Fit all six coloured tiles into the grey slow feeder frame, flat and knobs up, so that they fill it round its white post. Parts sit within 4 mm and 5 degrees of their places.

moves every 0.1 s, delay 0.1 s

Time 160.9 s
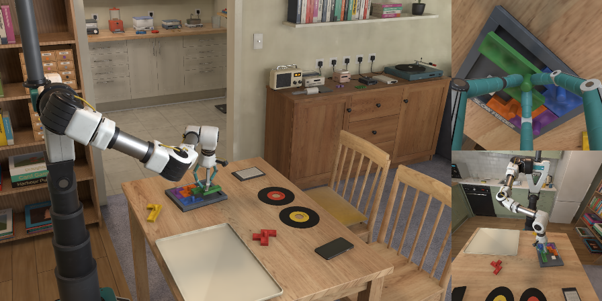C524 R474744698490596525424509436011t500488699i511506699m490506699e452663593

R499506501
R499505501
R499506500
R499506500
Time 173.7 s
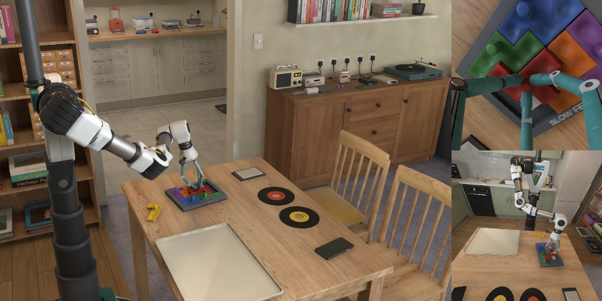C524 R466749712524597502432515572011t500488698i510505699m489506699e429676621

R499506500
R499506501
R498505501t500511497i484492494
hold
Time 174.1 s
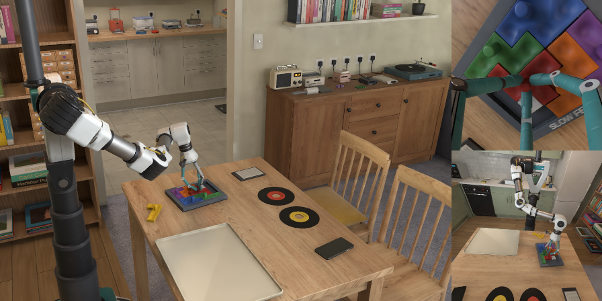C524 R466751711524597502432515572011t500488698i510505699m489506699e429677621

R498501500
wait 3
R499500500t500508497i488494495m513492495
R499499500t500503499i496498498m504497498
R499496500t500499500i501500500m499500500
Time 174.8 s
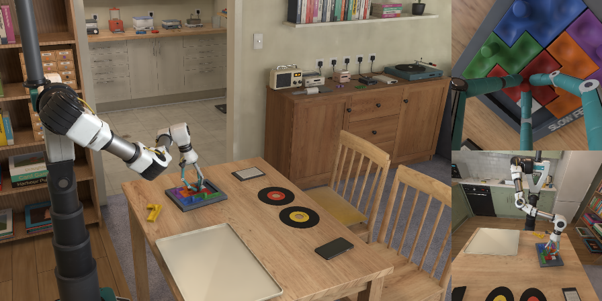C524 R466752712524597502432515572011t500487699i509505699m489506699e428677621

R499492500t500499500i501501500m499501500
R499484500500499500500t500498500i501501500m499501500
R498476499500498500500t500498500i502501500m498501500
R493468495499494499500t500495500i506503500m496502500
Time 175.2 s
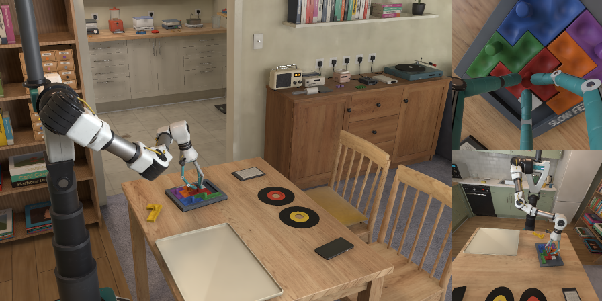C524 R466748712524597502432515572016t500485699i511507699m487507699e429676621

R486464489499490499500m496502500
R472466478498483498500m497502500e515503471
R459472467497478497500i502501500
R448484457497473496500
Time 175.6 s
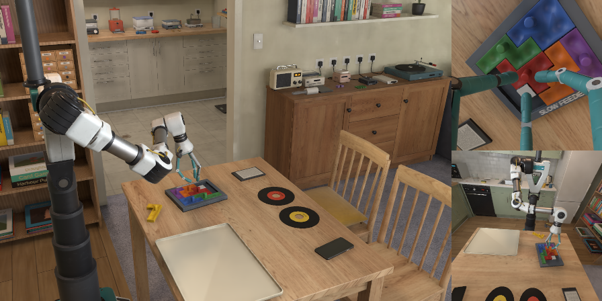C524 R460736707525597505423517561026t500480699i517510699m483510699e433676615

R442493452497470496500
R440498451497468496500t500499500
R441501452496469496500
R445503455497472496500
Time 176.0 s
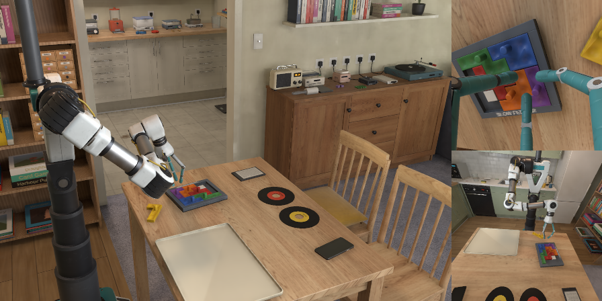C524 R441733691528595512407524529027t500480699i518510699m483510699e436681597

R450505460497477497500
R459508467498482497500
R468511475498487498500
R479513484499492499500
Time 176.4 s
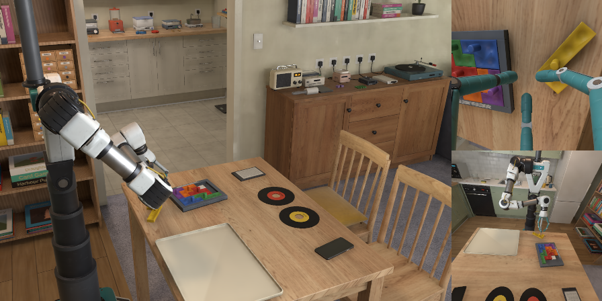C524 R424735677528594517404528502028t500480699i518510699m483510699e437684583

R487513491499495500500
R494510496
hold
hold
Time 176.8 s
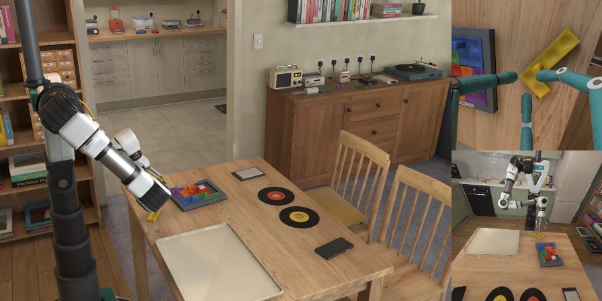C524 R420738674528594518404529496028t500480699i518510699m483510699e436685579

hold
hold
R499507500
R500515500
R500524500500500499500
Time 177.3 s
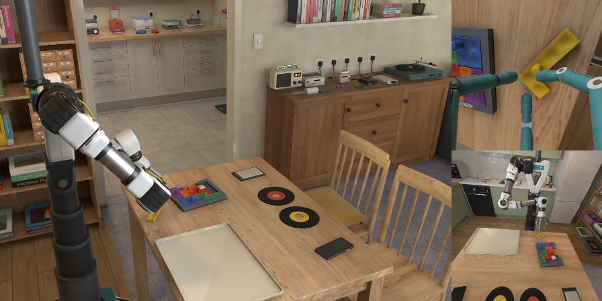C524 R420740674527594518404529496028t500479699i518510699m483510699e436685579

R500528500
R500528500
R500524500
R499519500
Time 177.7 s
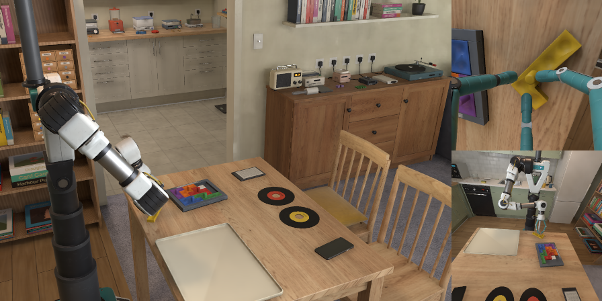C524 R421749674528594518404529496028t500479699i518510699m483510699e434686577

R498514500
R499508501
hold
hold
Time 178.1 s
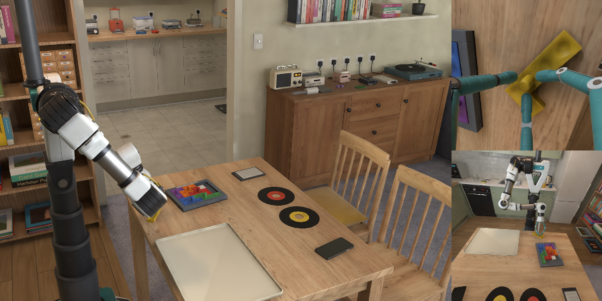C524 R421754674528594518404529496028t500479699i518510699m483510699e433687576

hold
Rt500501500i498499500m502499500
R499501500t500503500i496498500m504498500
hold
Rt500503500i496498500m504498500
Rt500503500i496498500m504498500
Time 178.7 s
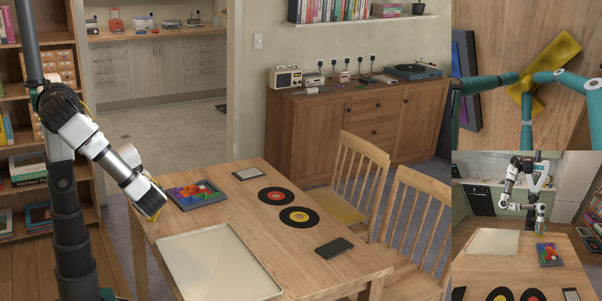C524 R421754674528594518404529496020t500482699i514508699m486508699e433687576

Rt500503500
Rt500503500i496498500m504498500
Rt500503501i501500500m499500500
Rt500501500i497498499m503498499
R499499500t500506497i490495496m510494496
R499498500t500511495i484491493m516491493
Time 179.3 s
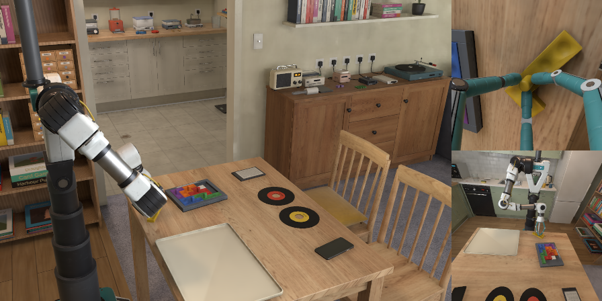C524 R421754674528594518404529496015t500486700i512507699m488507699e433687576

R499494501t500512495i483491493m517491493
R499491501t500511496
R499486501
R499483500t500510497m516490493
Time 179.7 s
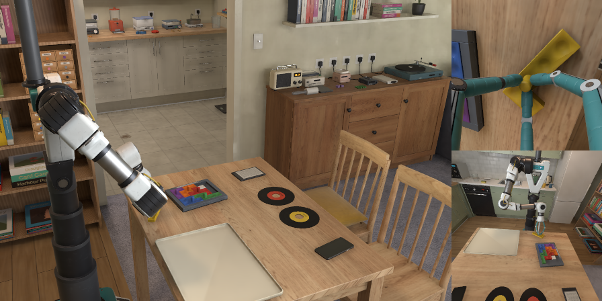C524 R421752674528594518404529496011t500487698i510506699m490506699e433687576

R499482500
R498482500
R499485500
R499487501
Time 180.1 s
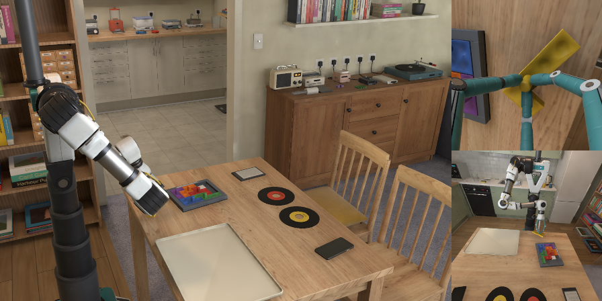C524 R421746674528594518404529496011t500487698i510506699m490506699e434686577

hold
hold
hold
hold
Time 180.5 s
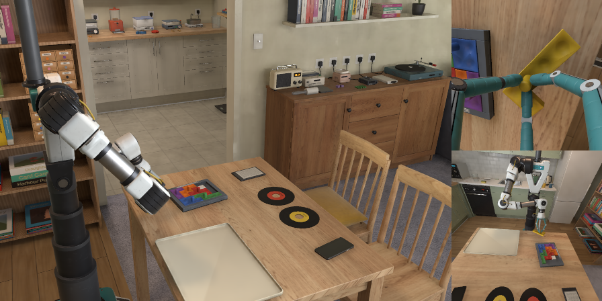C524 R421743674528594518404529496011t500487698i510506699m490506699e435685578

R501492503
R505485506500498500500
R514481515500495501500
R523483523499492501500
R534487533499489502500
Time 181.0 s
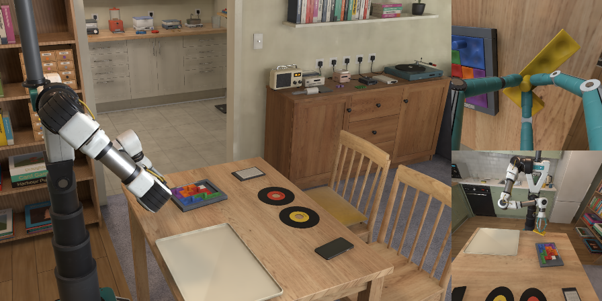C524 R423739676527594519404529494011t500487698i510506699m490506699e437684579

R542491541498486502500
R549495547498482502500
R553497550498479503500
R554499552498478503500
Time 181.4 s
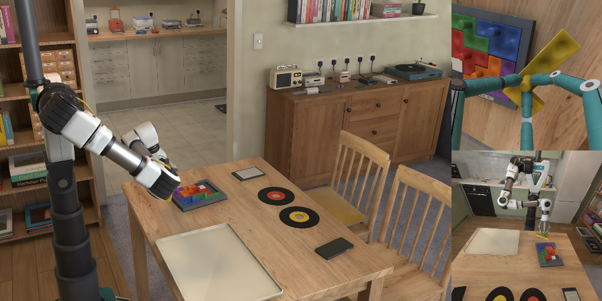C524 R437736689522595521406526478011t500487698i510506699m490506699e444675587

R555498552498478503500
R554499552498478502500
R553499551498479502500
R548501547499482501500
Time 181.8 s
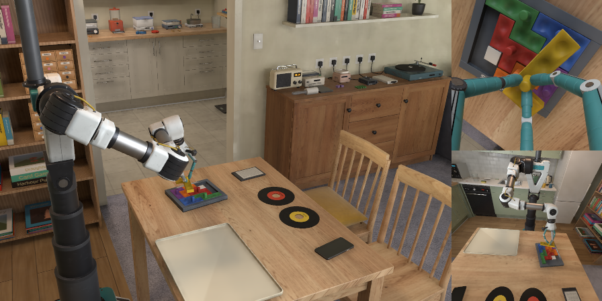C524 R455736707512597522414521453011t500487698i510506699m490506699e450664600

R542503542499485500500
R533507533499489500500
R526510526499492500500
R516513516
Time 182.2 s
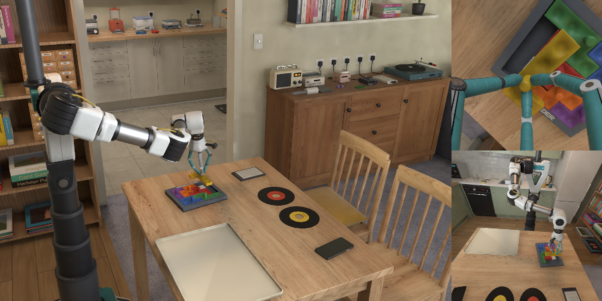C524 R471737723506597522425519437011t500487698i510506699m490506699e448655618

R508512508
R502509502
hold
R499501500501500499500
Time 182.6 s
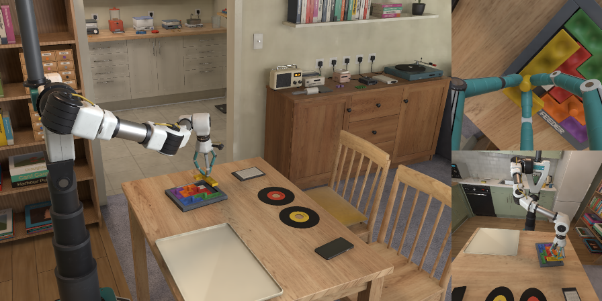C524 R476741727505598521427518434011t500487698i510506699m490506699e444654625

hold
hold
hold
R499502499
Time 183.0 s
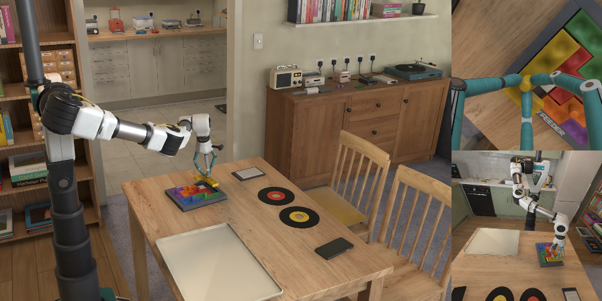C524 R476741727506597522427519434011t500487698i510506699m490506699e444654624

R500504499501501501500
R500506499
R500506499
R499506500
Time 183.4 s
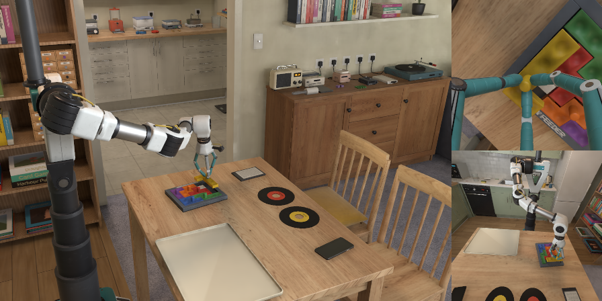C524 R476743727505597523427519435011t500487698i510506699m490506699e444655624

R498506500
R498506500
R498506500
R499505500
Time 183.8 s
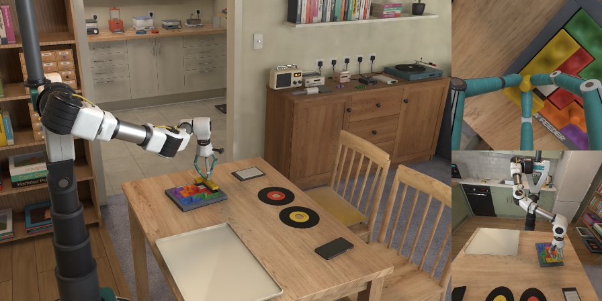C524 R476745726505597523427519435011t500487698i510506699m490506699e443656624

R499505501
R499505501
R498506501m517491493
R499505500
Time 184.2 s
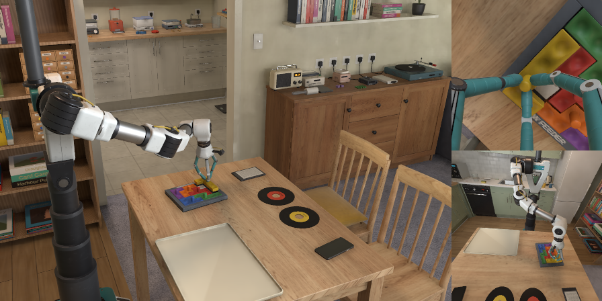C524 R476747727505597523427519435011t500487698i510506699m490506699e442657625

R499505500
R499503500
R497502501
R497501500
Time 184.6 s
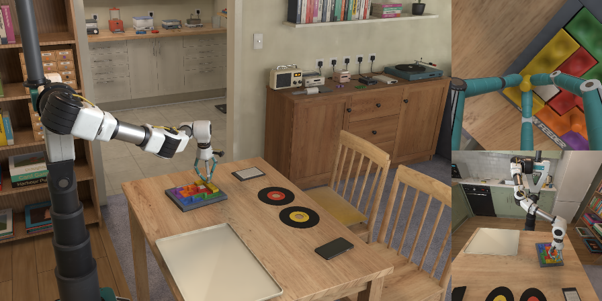C524 R476749727505597523427519435011t500487698i510506699m490506699e441657626

R498501499
R499501498
R500501499
R500501500
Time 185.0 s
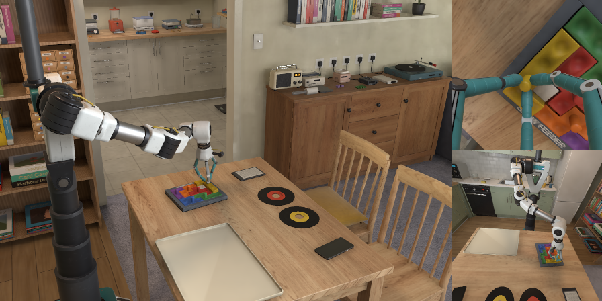C524 R476749726505597523427519435011t500487698i510506699m490506699e441658625

R500501501
R499502501
R498503500
R498505500
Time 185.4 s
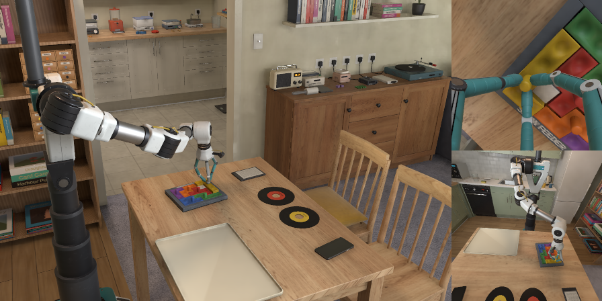C524 R476750727505597523427519435011t500487698i510506699m490506699e441658626

R498506500
R498506500m517490492
R498505500
R498503500
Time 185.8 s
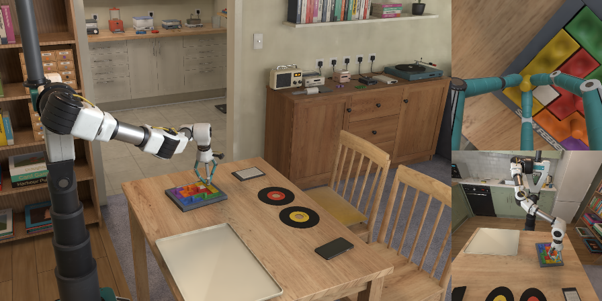C524 R476752727505597523427519435011t500487698i510506699m490506699e440658627

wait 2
Rt500505499i492496497m508495497
R499499500t500501500i500500501m500500501
R499497500t500499500i501501500m499501500
R499493500t500499500i501501500m499501500
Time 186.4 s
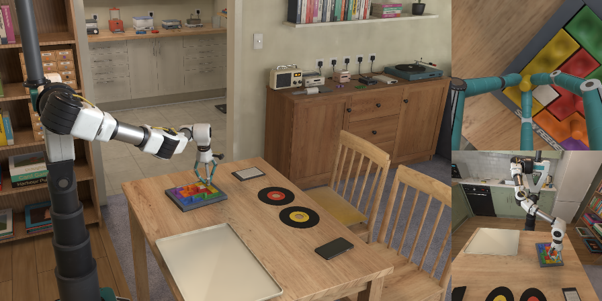C524 R476752727505597523427519435013t500486699i511506699m489506699e440659627

R499485500t500498499i501501499m499501499
R498475500t500497500i502501500m498501500
R498465499t500497500i503501500m497501500
R497456497i504502500m496502500
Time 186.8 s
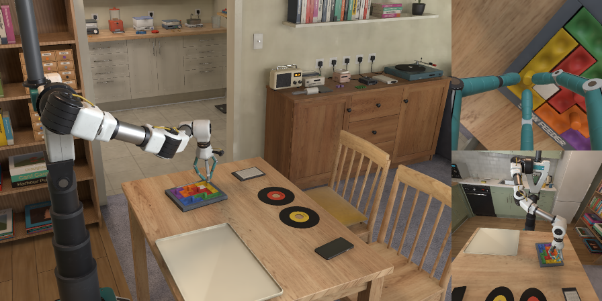C524 R476746727505597523427519435018t500483698i513507699m487508699e442657625

R493450492t500498500i504502500m496502500
R489449486t500498501
R487454481m498501501
R486462480
